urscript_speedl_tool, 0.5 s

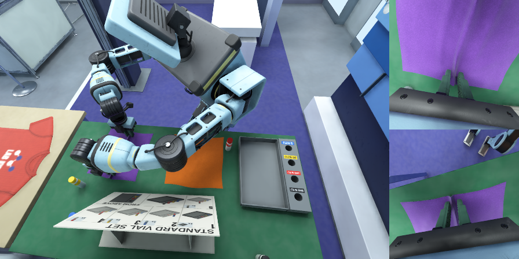R -363 746 479, 0 100 0, 99 0 -16, 16. L -406 746 279, 0 100 -1, 99 0 -17, 17. Base. Camera 760, -4 83 55, 100 4 0

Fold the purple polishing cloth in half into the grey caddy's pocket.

speedl(in_tool([-0.001, -0.001, 0.000, -0.01, 0.00, 0.00]), a=5) # right
rq_move(250) # right
speedl(in_tool([0.000, 0.000, 0.001, 0.00, 0.00, 0.00]), a=5) # left
rq_move(241) # left
set_base([0.000, 0.000, -0.001])
